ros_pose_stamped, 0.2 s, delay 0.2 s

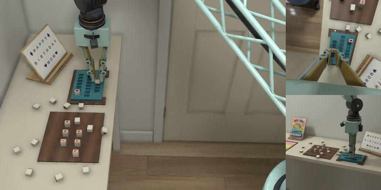R 591 -678 59, 0 0 -100, 100 0 0, 17. Base. Camera 406 424 1035, 1 -71 -70, -100 -2 1
pose: {position: {x: 0.5907, y: -0.6782, z: 0.0594}, orientation: {x: 0.706, y: 0.708, z: 0.001, w: 0.000}}
gripper: {position: 0.0167}
base: {forward: 0.0000, left: 0.0000, turn_left: 0.000}

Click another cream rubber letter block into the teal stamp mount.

pose: {position: {x: 0.5905, y: -0.6781, z: 0.0540}, orientation: {x: 0.707, y: 0.708, z: 0.001, w: 0.002}}
gripper: {position: 0.0091}
base: {forward: -0.0002, left: 0.0000, turn_left: 0.000}
